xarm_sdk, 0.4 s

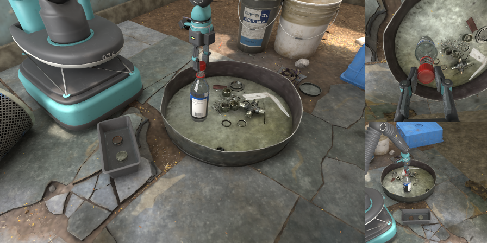R 553 217 286, 3 1 -100, 13 99 1, 33. Camera 978 -362 725, -47 52 -72, 76 65 -2
arm.set_servo_cartesian([553.4, 217.5, 286.2, 179.3, 1.6, 172.6])
arm.set_gripper_position(293)

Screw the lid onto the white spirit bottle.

arm.set_servo_cartesian([549.7, 218.0, 279.6, 177.0, 5.4, 172.4])
arm.set_gripper_position(198)
